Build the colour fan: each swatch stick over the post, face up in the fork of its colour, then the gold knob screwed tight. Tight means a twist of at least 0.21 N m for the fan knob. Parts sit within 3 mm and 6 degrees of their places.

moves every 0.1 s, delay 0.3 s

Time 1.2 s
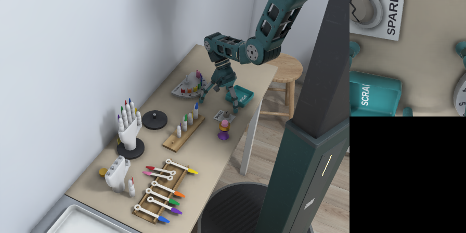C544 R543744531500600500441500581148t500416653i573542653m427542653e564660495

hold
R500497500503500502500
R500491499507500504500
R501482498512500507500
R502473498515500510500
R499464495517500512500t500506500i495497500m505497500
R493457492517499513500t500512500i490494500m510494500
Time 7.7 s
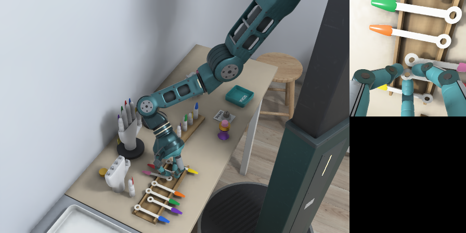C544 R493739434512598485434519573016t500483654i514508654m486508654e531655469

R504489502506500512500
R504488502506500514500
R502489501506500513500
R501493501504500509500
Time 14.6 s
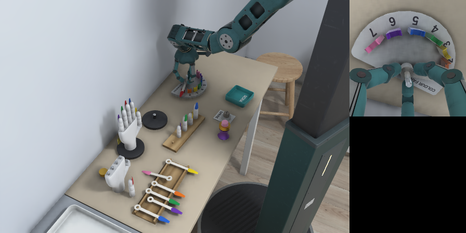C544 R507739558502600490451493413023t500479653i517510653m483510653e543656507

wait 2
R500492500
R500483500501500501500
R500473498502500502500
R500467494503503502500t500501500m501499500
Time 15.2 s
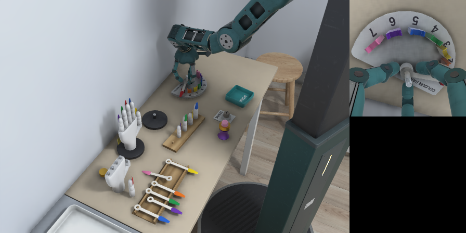C544 R507739558502600490451493413030t500477653i520511653m480512653e543656507

R498464481505511504500
R496465468507520507500i499499500
R495470458507527510500
R494475455506529513500
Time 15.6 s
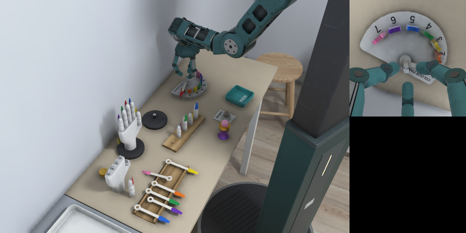C544 R507729558500600493450494414030t500477653i520511653m480512653e547659503

R495481454505529517500
R495485455504528520500t500501500m501499500
R496489456501527523500
R495491456498525525500
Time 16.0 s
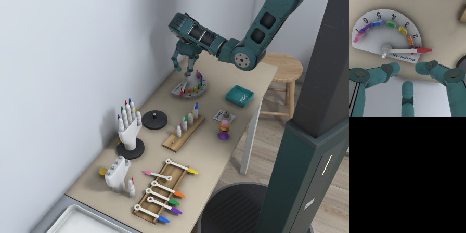C544 R505716543486599506425493434028t500478653i519511653m481511653e554664492

R495494457493524525500
R495495457488523524500
R494496456483522521500
R494497455478522517500i499499500
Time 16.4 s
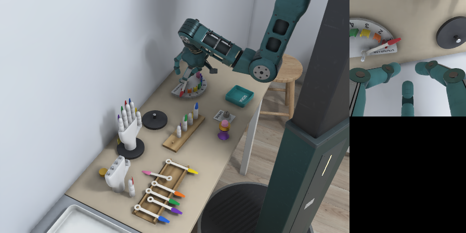C544 R502711525461590519412469465026t500479653i519511653m482511653e568667482

R493498455474521512500
R493499455472521508500
R492500455471521504500
R492501455470521501500
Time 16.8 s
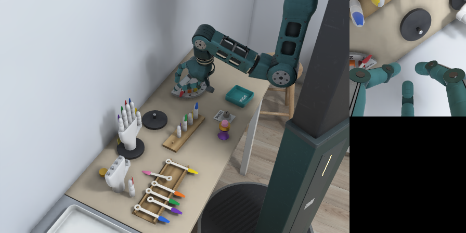C544 R499708508442579517420441502026t500479653i519511653m482510653e579668477

R492501456471521496500
R492501456473521490500
R491502458477521485500
R491503460480521481500
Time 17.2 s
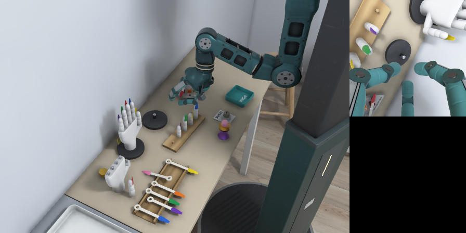C544 R496708489439579505432445548025t500479653i518510653m482510653e581667477

R491504460484523478500
R491505460488524476500
R491507457491526478500
R491508455493528481500
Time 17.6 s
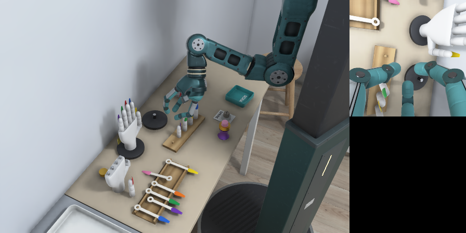C544 R493709472454589494444476580025t500479653i518510653m482510653e573668479

R492512452495530484500
R492516451498532486500
R492521451500532488500
R491524453501531490500
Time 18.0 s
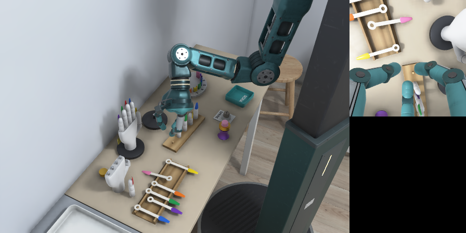C544 R490712455481598494474501597025t500479653i518510653m482510653e562667478

R493525459502527494500
R494523467502522497500
R496522477501516499500
R497522484500511500500
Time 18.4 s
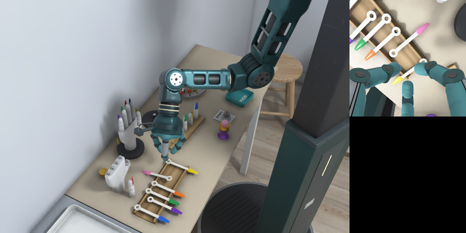C544 R488719435497600498518502598025t500479653i518510653m482510653e555665473

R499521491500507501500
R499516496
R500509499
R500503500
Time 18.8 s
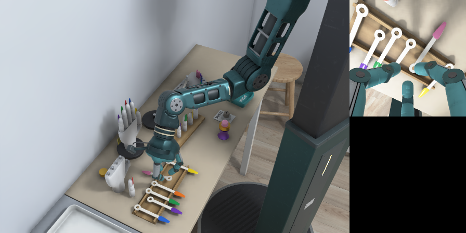C544 R486729424501600501542499591025t500479653i518510653m482510653e552664468

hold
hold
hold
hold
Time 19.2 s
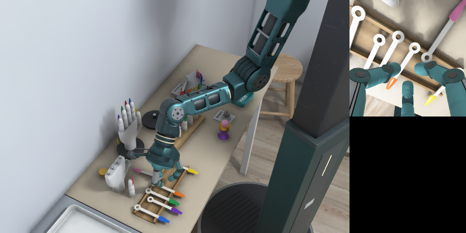C544 R486733423500600501544499590025t500479653i518510653m482510653e552664467

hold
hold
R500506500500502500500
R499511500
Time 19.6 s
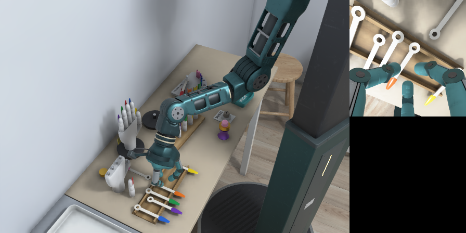C544 R486733423500600500544500590025t500479653i518510653m482510653e552664467

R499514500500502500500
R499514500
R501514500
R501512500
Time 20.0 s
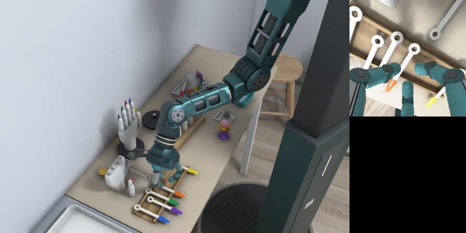C544 R486735423500600501546499589025t500479653i518510653m482510653e552664467

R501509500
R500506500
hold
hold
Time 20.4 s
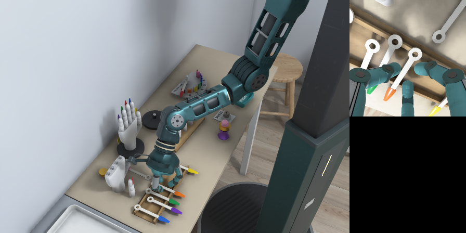C544 R486741423500600501546499589025t500479653i518510653m482510653e550663466

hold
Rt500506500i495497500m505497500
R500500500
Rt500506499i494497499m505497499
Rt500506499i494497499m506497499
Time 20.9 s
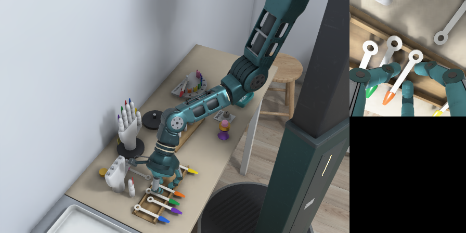C544 R486742423500600500546500589025t500479653i518510653m482510653e550663466

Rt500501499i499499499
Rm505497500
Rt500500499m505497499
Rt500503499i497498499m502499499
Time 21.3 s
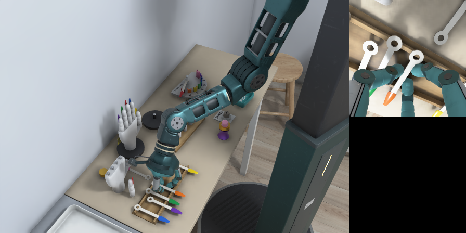C544 R486742423500600500546500589014t500485653i513507653m487508653e550663466

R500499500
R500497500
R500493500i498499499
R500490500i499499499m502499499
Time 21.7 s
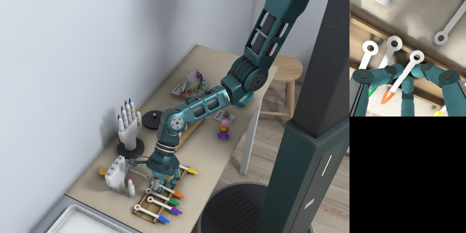C544 R486742423500600500546500589012t500483653i513507652m490506653e550663466

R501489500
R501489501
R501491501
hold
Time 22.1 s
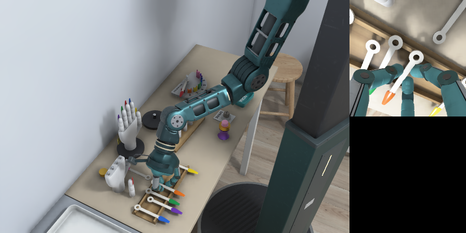C544 R485740423500600500546500589012t500484653i511507652m489506653e550663466

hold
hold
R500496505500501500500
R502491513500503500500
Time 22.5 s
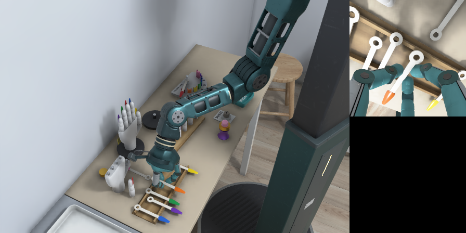C544 R486736423500600500546500589012t500484653i512507652m489506653e552664467

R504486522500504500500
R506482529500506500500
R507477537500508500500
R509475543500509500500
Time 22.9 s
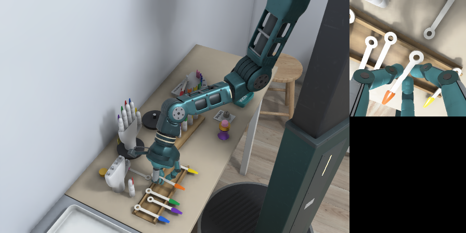C544 R486734427500600500549500587012t500484653i512507652m489506653e553664468

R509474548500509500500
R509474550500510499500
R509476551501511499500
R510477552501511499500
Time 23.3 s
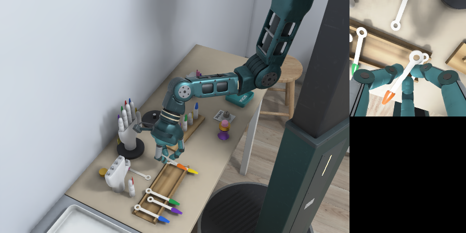C544 R489725442500600500558501581012t500484653i512507652m489506653e562667474

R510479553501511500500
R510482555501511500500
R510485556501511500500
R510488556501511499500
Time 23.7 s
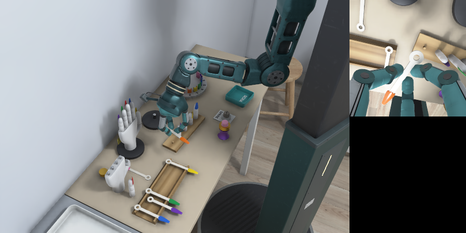C544 R493715463500600499570500572012t500484653i512507652m489506653e570668478

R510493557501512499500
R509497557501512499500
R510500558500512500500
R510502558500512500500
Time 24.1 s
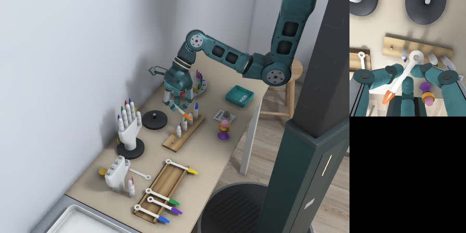C544 R498709485500600500580500560012t500484653i512507652m489506653e573668479

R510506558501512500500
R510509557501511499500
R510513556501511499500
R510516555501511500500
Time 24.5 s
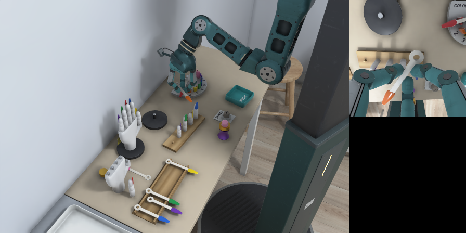C544 R502709509500600499589501545012t500484653i512507652m489506653e571668481

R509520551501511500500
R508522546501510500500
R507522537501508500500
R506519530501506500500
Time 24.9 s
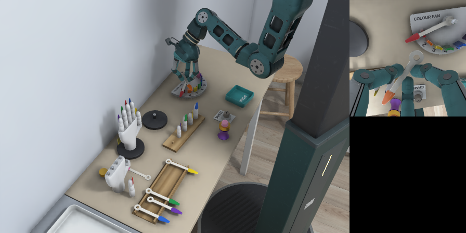C544 R506715531500600499595500531012t500484653i512507652m489506653e567667487

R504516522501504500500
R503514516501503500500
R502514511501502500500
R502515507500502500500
